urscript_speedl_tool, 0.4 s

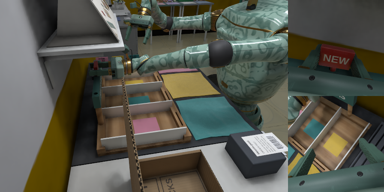R -44 282 911, -32 79 -53, -85 1 53, 100. L -208 317 652, -98 -2 -18, -18 1 98, 59. Base. Camera 522, -1 57 82, 100 1 0

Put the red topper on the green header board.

speedl(in_tool([0.000, 0.000, 0.000, 0.00, 0.00, 0.00]), a=5) # right
rq_move(24) # right
speedl(in_tool([-0.011, 0.000, 0.001, 0.00, 0.00, 0.00]), a=5) # left
rq_move(141) # left
set_base([0.000, 0.000, 0.000])
